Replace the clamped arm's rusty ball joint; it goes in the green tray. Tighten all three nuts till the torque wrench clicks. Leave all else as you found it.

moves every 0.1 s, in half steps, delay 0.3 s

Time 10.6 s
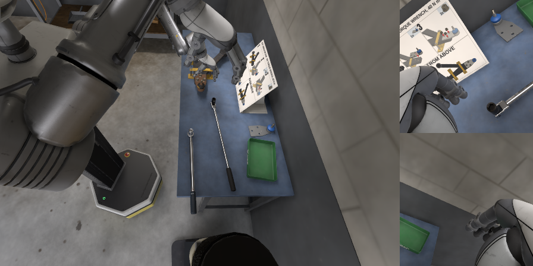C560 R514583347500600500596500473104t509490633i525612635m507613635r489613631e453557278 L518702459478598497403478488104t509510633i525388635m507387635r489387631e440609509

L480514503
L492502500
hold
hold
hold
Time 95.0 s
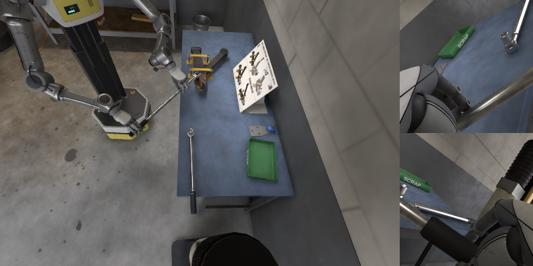C560 R429741391546585474564448443006t517540634i525562636m506561635r489562632e305695433 L489731468517598494425517564024t515469634i524429636m506429635r489428631e450690577

L525486537
L513490521
Le507492501
hold
hold
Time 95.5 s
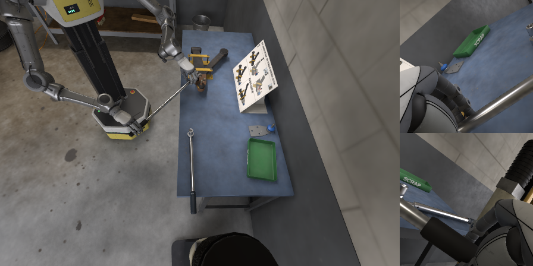C560 R429741391546585474564448443005t517539634i525561635m506561635r489562632e305695433 L500727480520598492426521564024t515469634i524429636m506429635r489428631e453687588

L499498504500498500500t500498500i500502500m500501500
Rt502513496 Lt501495500i501506500m500504500
Ri499494498
L497496503501502499500t501496500i500506500m500504500
Lt501496500i500506499m500504500
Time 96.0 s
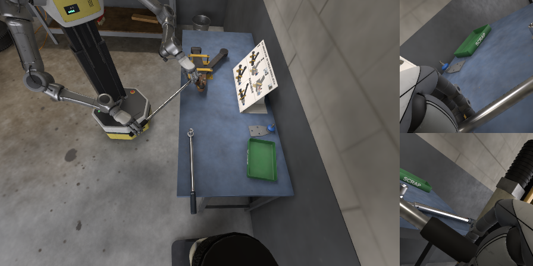C560 R429741391546585474564448443005t517539634i525561635m506561635r489562632e305695433 L500727480520598492425520563023t515469634i524430636m506429635r489427632e453686588

Ri499494499 L499496501500500500500i500501499m500504500
Lt500501500m500505500
Lt501493498i499506498m500501499r500501500
Lt502480493i498514496m500504498r500503499
Lt504467486i497520493m500507496r500505499
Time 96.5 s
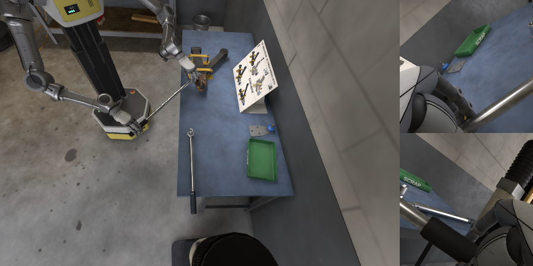C560 R429741391546585474564448443005t517540634i525561636m506561635r489561631e305695433 L500727481520598492426520564013t516464635i526435636m506435635r489428631e453686588

L496496502t504466485i496520492m500509496
Rt503514495i499493497 Lt504467485i496520492r500505499
L494494500t504468485
L493492499t503468485r500506498
Lt503468485
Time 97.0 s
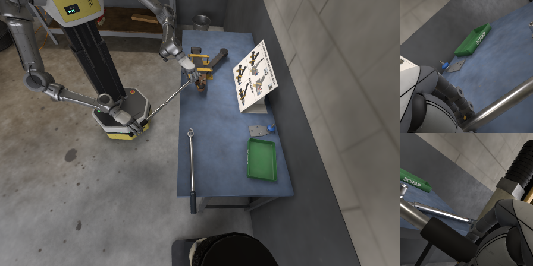C560 R429741391546585474564448443006t517539634i525562636m506561635r489561631e305695433 L500728481520598492426520564009t517462634i524437635m506436635r489429631e453686588

Lt503468485
Lt503468485r500505499
Lt503468485
R497492503i499495498 L493490499t503468485
R497486503t502513496 L494484497t503468485
R496480502 L494476497t503468485
R497472500i499495499 L493466496t503468485
R494466503 L493460496t503468485r500506498
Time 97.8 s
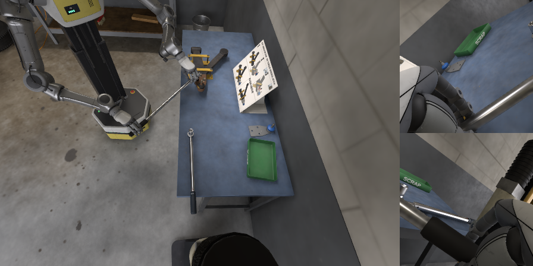C560 R429741391546585474564448443004t517540634i525560635m506561635r489561631e305694433 L500727481520598493426520564009t517462634i524437636m506436635r489429631e453686588

R487460507500502500500i499495499 L494456495499502499500t503468485
R479462516500506500500 L494456497499506499500t503468485
R468472531500510500500e479498496 L496466502499510499500t503468485
R459484547500514500500e473510508 L496480507497512497500t503468485
R452492557500516500500t502512497e469520521 L496488510496516499500t503468485
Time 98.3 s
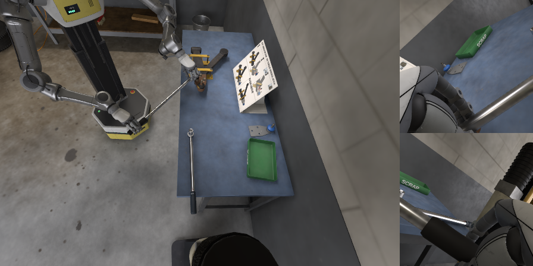C560 R428735391546585474563448442004t517541634i525562636m506561635r489561631e302692430 L500721480520598492426520565009t517462634i524437636m506436635r489430631e455683589

R450492565500518500500e473528532 L496486513499518499500t503468485
R447492571499520499500e473534540 L498484511499520499500t503468485
R444494579499522499500i499493498e476538549 L498488511499520499500t503468485r500505499
R445496588499522501500e482542557 L498492514497522500500t502468485
R445496596499524501500e489546567 L499492516496524499500t502468485
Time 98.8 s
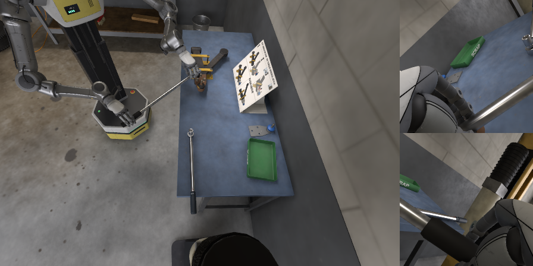C560 R417732403542585468554448434005t517540635i525562636m506561635r489562631e293697436 L500718482520597489436521574009t517462634i524438636m506436635r489430631e458679595

R447496603497526500500e495548575 L499492518497524497500t502468485
R449496606499526499500e502546582 L501492517499524499500t502468485
R455496609499526499500e511544587 L502490518497526500500t502468485r499506498
R461498609500526500500i500493497e518542591 L502492518497526500500t502468485
R465498610499526501500i500492497e524538594 L502492518499524499500t502468485
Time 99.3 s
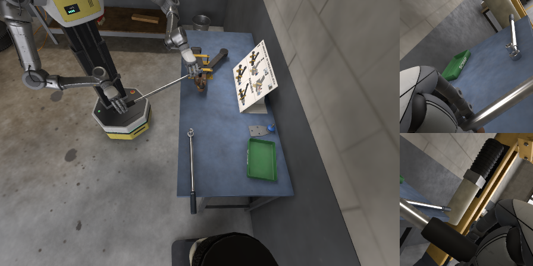C560 R404732425535584458539446426005t517540635i524562636m506561635r489562632e288709453 L501718485518597484453523585009t517462634i524438636m506436635r489430631e461672603

R469498608499524501500e528530595 L502490516499522499500t502468485
R476498604499524499500e531524592 L502490516499522499500t502467485i498518492
R482498598499522499500e534520587 L502492516499520499500t502467485
R486498591500520500500e535514580 L500492514497518500500t502467484
R488496582500518500500t502513495i498494498 L500492511499516501500t502467485
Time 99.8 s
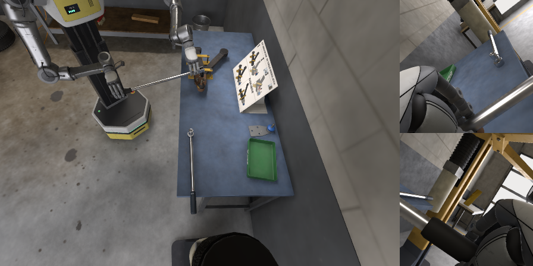C560 R395732452526583450522445419005t517540635i526561635m506561635r489562631e292717476 L502718489514597479473525593009t516462634i524438635m506437635r488430631e465660608

R492496575500516500500 L500492511500516500500t502467485i496517493
R495498567500514500500e525504578 L499492510500514500500t502467485
R498498558501512501500e519502581 L499492510499512499500t502467485
R497498550501510501500t502512496 L500494508499508499500t502467485
R497500541500508500500 L499498507500506500500t502467485
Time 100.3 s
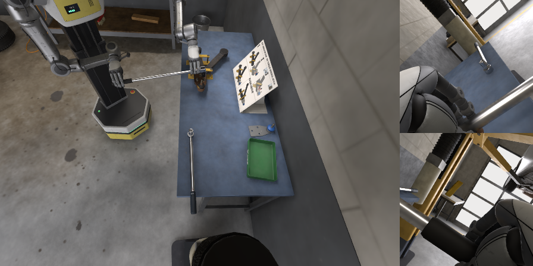C560 R392733472519582446508444418004t517540634i525561635m506561635r489562631e299720495 L504718493511596476488526596009t516462634i526438635m506437635r488430631e469649608

R498504528i499494499e519498512 L497500503500504500500t502467485
R498502514500502500500e514498500 L496498502500502500500t502467485
Lt502467485
Lt502467485r501505498
Rt502512497 Lt502467485
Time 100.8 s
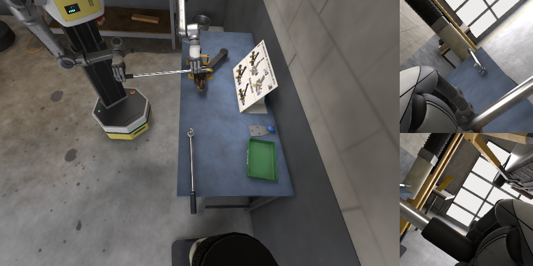C560 R392734482515582444502443418005t517540634i525561636m506561635r489561631e302719503 L505719494510596474495527596009t516462634i525438635m506437635r488430631e471643607

R495498506500500500500 L493494504497500500500t502467485
R489506512493500499500 L486504512492500500500t502467485
R486514515487500499500t503513496e495500517 L482514519487500499500t502467485
R489514514487500499500i500493497 L485516516487500499500t502467485
R495510509490502499500t503514496 L492508509489500498500t502467485r499504499
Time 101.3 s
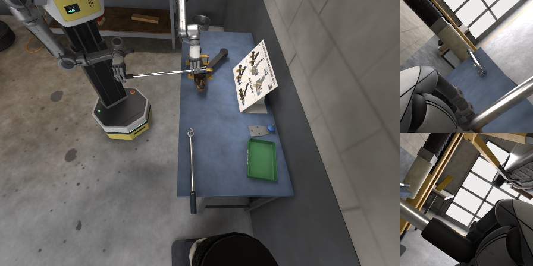C560 R392735482515581444502443418006t517539635i525561636m506561635r489561631e301719504 L505720494510596473495527596009t516462634i525438636m506437635r489430631e471644608

R500506503e513498493 L497504500493500499500t502467485
R503504497e515500487 L500502497t502467485
R504500496 L500498494t502467485
R503500497i498494498 L498496496t502467485r500505498
R501498499 L499494499t501467485
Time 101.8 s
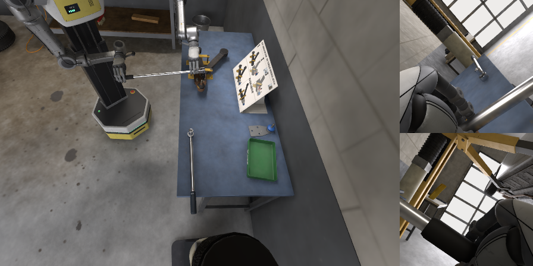C560 R390739484515576436501436424005t517540634i526560635m506561635r489561631e302719504 L504724497510593465495536593009t516462634i525438635m506437635r489430631e469648611

R503498500 L499494499t501467485
Ri499494498 L500496497t501467485
R503498497 L500496494t501467485r500504499
R501498496503500500500 L500496494503500500500t501467485
R500498497506498500500i499495499 L497494494506500500500t501467485
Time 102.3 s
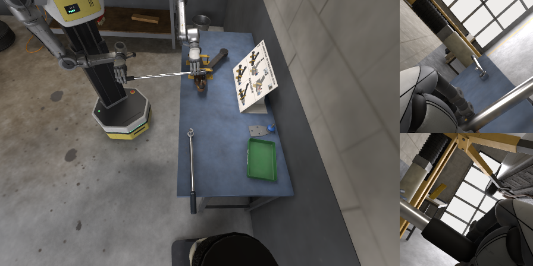C560 R392740483514576436501436423005t517540634i525561635m506561635r489561631e303719504 L505725496510593465495536593009t516462634i525438635m506437635r489430631e470647609

R499500499508498500500 L496496496506498500500t501467485
R496504499510500501500 L493498496508498500500t501467485
R494504497513500501500 L493500496511498500500t501467485
R494504497513498501500t503514495i500494498 L491498495511498500500t501467485
L491496497507498501500t501467485
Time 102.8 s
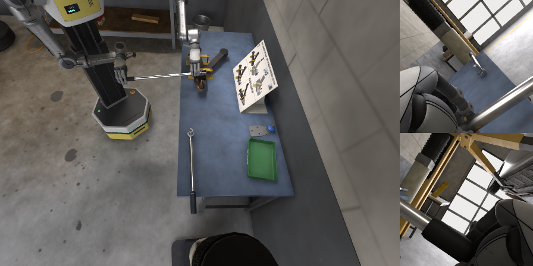C560 R392741482515578440501439421005t517540635i524561636m506561635r489561631e302719504 L505726495510594468495532595009t516462634i525438635m506437635r489430631e470648607

Lt501467485
Lt501467485
Lt501467485
Lt500471487i497515494m499506497
R496494496503500500500 Lt500475490i498513495m500505498r500504499
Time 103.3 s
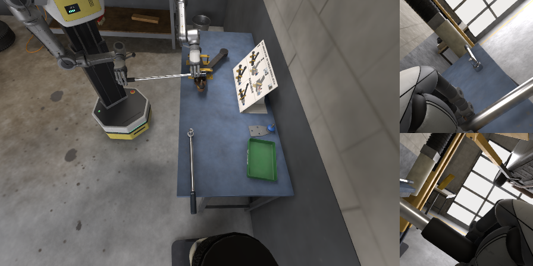C560 R392743482515582444502443418005t517540634i525560635m506561635r489561631e301720504 L505727494510596475494526596009t516462634i525438635m506437635r489430631e470648605

R496492496504500501500i499496498 L490498499501498501500t499478492i498511496m500504499r500503499
L481508493504498501500t499480493i498510497m500503499
Rt503515496 L467520488507500501500t498482494i498509497
R497494497503500500500 L447528486509502503500t498484494i499508497
R497492497504500501500 L429528485510502501500t497487495i500507497m500502499
Ri499496499 L408524487513500501500t496490497i500504499r500500501
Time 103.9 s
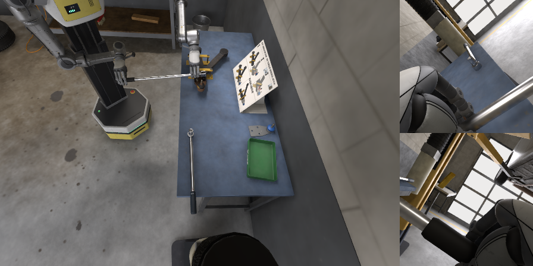C560 R392742482514583446503445417004t517540634i525560635m506561635r489561631e300720504 L503730493509597477493523597003t517459633i524441635m506438634r489432630e470651605

R499492499 L396524490516498501500t500490496i499506498
R499494499503500500500i499496499 L388520493518498501500t500491497i498506498
R498492496i499496499 L385514494523498502500t500492497i498506498m500501500r500501500e487534485
R498492496503500500500 L384508495527498503500t500495498i499505498m500500501
L387504495528498502500t499496499i499503499
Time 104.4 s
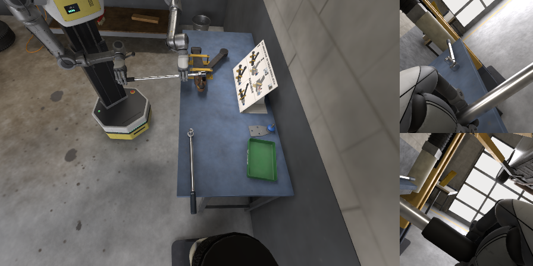C560 R392742483514584447503446416004t517540634i524561635m506561635r489561631e301719505 L481736491508599489493512599000t518453631i525443634m506440633r489432631e464665605

R498494496504502501500i500496499 L388506496526500502500t499507503i501496501m500498502r500505500
L426502497
R499494499 L467500500507500501500
R499496499500500500500t503515495 L496498502i500499500
hold
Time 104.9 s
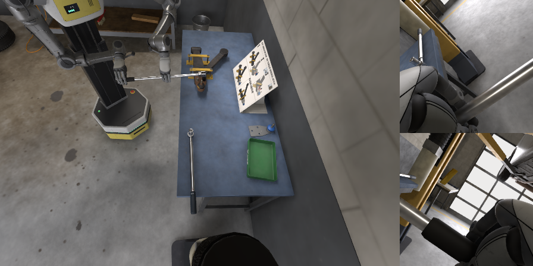C560 R392741482513585449503448414005t517540635i525561635m506561635r489561631e301719505 L455738491507599508492492599001t517457634i525440635m506439635r489436631e462672598

R497498500i500496499 L497498500
R497498500
hold
hold
hold
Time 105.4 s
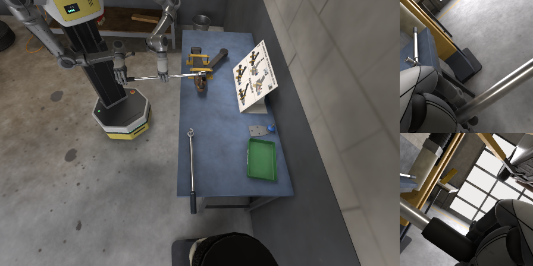C560 R392742483513585449503448415004t517541634i525562636m506561635r489561631e301719505 L454738491506599509491491599004t517460634i525439635m506439635r489438631e462672597

R498492496i499495499 L483498498503500500500
R500490494t503514495 L462500497504500501500
L429500494504500501500
L402502493503500500500
L389502492
Ri499495498 L389500492496500499500
L405500493487502499500
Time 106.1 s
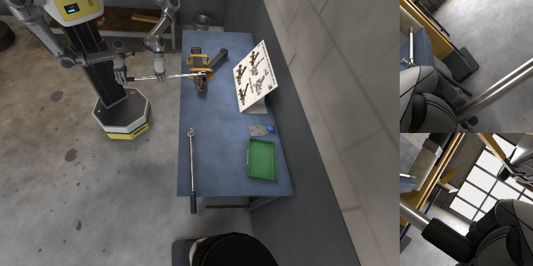C560 R392741482513585449503448415005t517540634i525561636m506561635r489561631e301719505 L445738491506599512491489599004t517460634i525439635m506439635r489438631e459677594

L422500495480502498500
Rt503516495 L446502499479502499500
Ri499497498 L462500500482502499500
Ri499497498 L480500501
Ri499497499 L492500500496500499500i499503500
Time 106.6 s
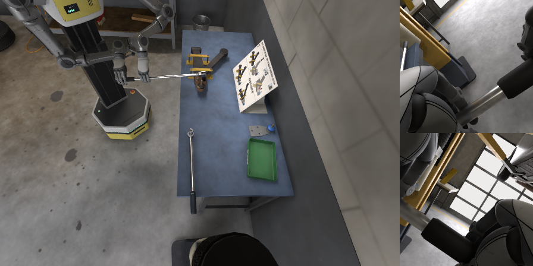C560 R392741482513585449503448415005t517539634i525560635m506561635r489561631e301719505 L421738489507600502492498600005t517460634i525438636m506439635r489438631e448690595

Ri500498500 L497500500
Rt503516495 Li499504499
R498498496
R501514487 Li500505498
R504526476
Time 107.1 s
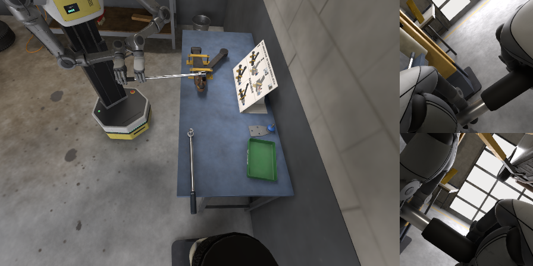C560 R392741482513585449503448415005t517540634i524560635m506561635r489561631e301719505 L418739488507600496492505600006t517460634i525436637m506439635r489438631e445692597

R503516467500500500500i500498500 Li500506498
R500496465i500501500 Lr499501500
R498490473500500500500t502511497i500502501
R497492483t502511497i500503500 Li499506498r500501500
hold
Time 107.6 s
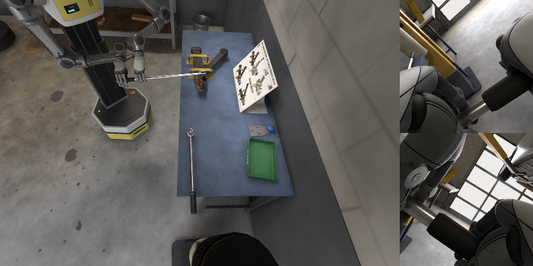C560 R393745479514584448503447415000t518544633i524558635m506561635r489561631e301719503 L418739488507600496492505600005t517460634i525437636m506439635r489438631e445692597

Rt502510497
R497496486t502510498 L499500499i499505499
R500496465503496500500t502509498 L501500482500496500500e502502480
R504496443503490500500t502509498 L502500463500490500500e498510465
R503496450t502510498 L500498467i499503499
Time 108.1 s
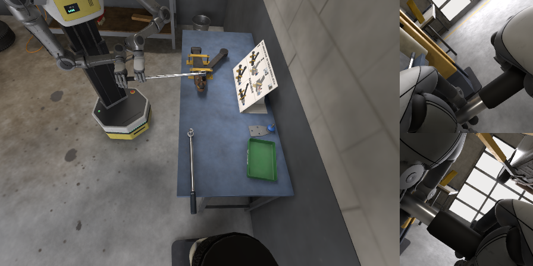C560 R393744477514584447504446416002t517543633i524561635m506561635r489561631e301719502 L418738488507600495492505600005t517460634i525439635m506439635r489439631e445693596

L499498483i500498501
Li500496501
R498504470t503516496
Rt503517496
Rt503518496
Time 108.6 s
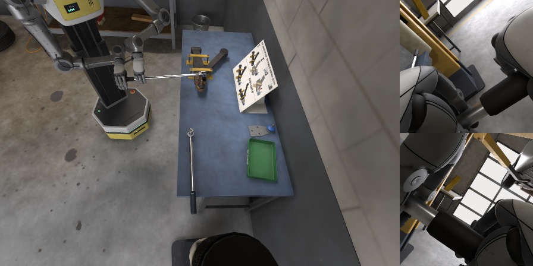C560 R394743473517582446507444417009t516536635i524561635m506561635r489561631e300719497 L418738484507600496487505599003t517460634i524442635m506439635r489439631e445694591

Rt503519496 L498502493
L501504490
Rt504520495 L501506487
Rt504521495
Rt504521495
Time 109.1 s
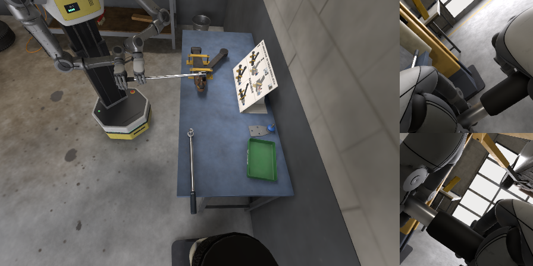C560 R394743473517582445507444418009t516536635i524561635m506561635r489561631e300719497 L419738483507600495488505599004t517460635i524439635m506439635r489439631e445694591

Rt504521495
Rt504522494
L498502493
L502512483503500500500t500498499
Rt504520495 L505524472506500500500
L506530464508498500500
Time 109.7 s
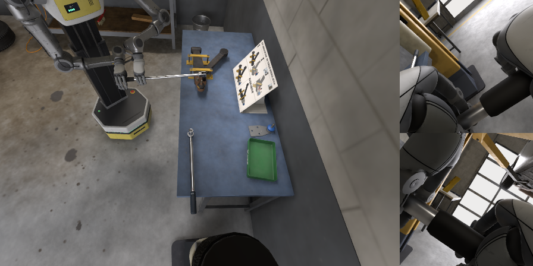C560 R394743473517582445507444418006t517539634i524561635m506561635r489561631e300719497 L419739483507600495488506599006t517461635i524439635m506439635r489439631e445694590

Rt503516496 L505530463507498501500t501496499
Rt503515496 L503520470507500501500t501493499
R498500473t503514496 Lt502488498
Rt502513496 Lt503485498
Rt502513497 Lt503482497
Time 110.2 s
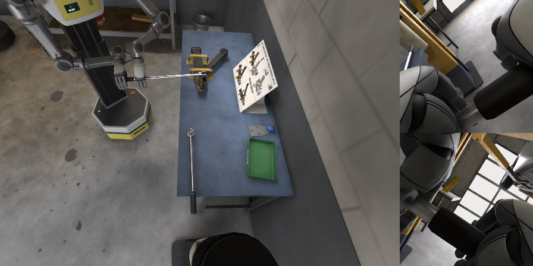C560 R394744472516582445507444418002t517543634i524561635m506561635r489561631e300719497 L420745478507600499487502599014t515470635i524439635m506439635r489439631e444696585

Rt502512497 L502508480504498501500t503481497
R499498469510498501500t502512497 L503506473504496501500t504479497
R502498460510496501500 L506506464506494500500t504478496
R503496448511494500500 L508506453507492501500t504477496
R505498436513492501500t502513497 L510508443508492500500t505474495
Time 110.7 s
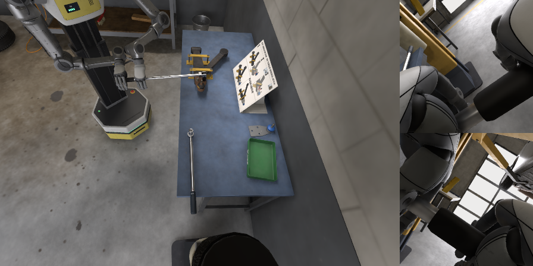C560 R394744472516582445507443418004t517541634i524561635m506561635r489561631e300719496 L420745478507600498487503599013t515468635i524439635m506439635r489439631e443696585

R509498423513490501500 L515508432510490501500t505472494
R514498412513488501500e490496441 L517508423510486501500
R517498403513484501500t503516496 L522506416510484501500
R522498400511484502500t503517496 L524506413510482501500t505472493
R527496396511482502500t503517496 L527506410511480502500e495494412
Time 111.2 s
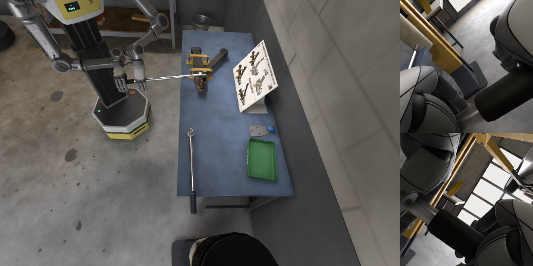C560 R396744465520581445512443419007t516538635i524561635m506561635r489561631e298719488 L421745473507600497481505598014t515469636i524439635m506439635r489439631e441698578

R531494394511480502500 L531504409511478502500e493490408
R536494391511478500500t503516496 L537504406510478501500t505474494e490488406
R542494391510478501500 L540504405510476501500e487486406
R546492392510478501500 L543504408510476501500
R549490398510478501500t502512497e513466419 L545504411510476501500
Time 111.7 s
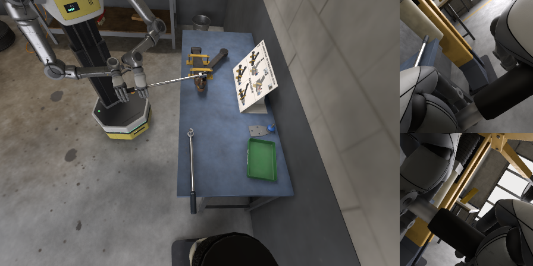C560 R402744445527582450525444421004t517541634i524561635m506561635r489561631e296716471 L426745456507600498467504594009t516465635i524439635m506439635r489439631e437699563

R551490402507478501500t502510497e517464420 L548504414509476503500
R554490408507478501500t502508498e522462427 L548502416507476501500
R555490412507478501500t501506498e526462434 L551502422507476501500
R558488418507476501500t501505498e532460437 L552500425507476501500
R556486423504476501500t501504499e534460441 L549492433506476500500t503485495
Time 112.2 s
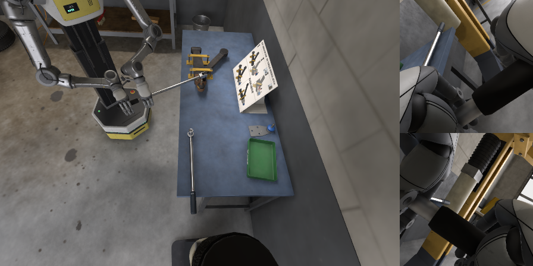C560 R414745421535583456539445427000t518546633i524561635m506561635r489561631e300708453 L435745438506600500450503586004t517459634i524439635m506439635r489439631e433696545

R553482432504478501500t500502499e535460445 L544480442503476500500t502489496
R548480441504478501500t500501500e537460452 L537470452500478497500t501493497
R544480448504480501500t500499500e537462458 L531464461498480496500t501495498i500501500
R540480458503482500500t500498500e537464466 L527466471498482496500t500498499
R536480465501484501500t500499500i500498500 L525474479498484496500t500501500
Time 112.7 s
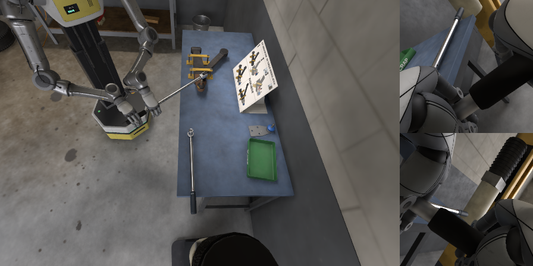C560 R430744402542584466553447434000t518547633i524561635m506561635r489561631e309699439 L447745422506600503434502575000t519450632i525438636m506439635r489439631e429689528

R521484478501490501500i500497500 L514482488498490496500t499503501
R507488493i500497500 Lt499506501
Lt499507502
Rt501506498i500497499 Lt499507501i500502499
Rt501508498i500497499 Lt499505501
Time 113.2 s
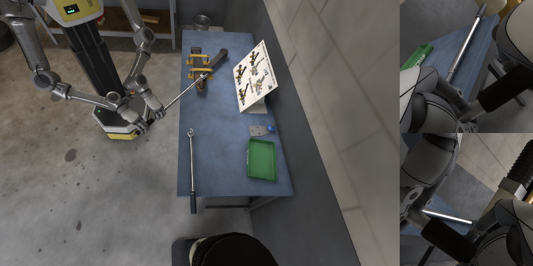C560 R439742394545585473562449441008t516538635i525563636m506561635r489562632e315693434 L453740415508600502425505566000t518452633i525437636m506439635r489439631e427684521

Li500502499
Rt502509497 L504498507502500504500t499504500i500499499m500497500r500497500
Rt502510497 L510496515506498508500t499507500i500495499m500494500r500493500
L524494530510498512500t498509500i500490499m500491500r500490500
Rt502510497 L540492548510498512500i500491501
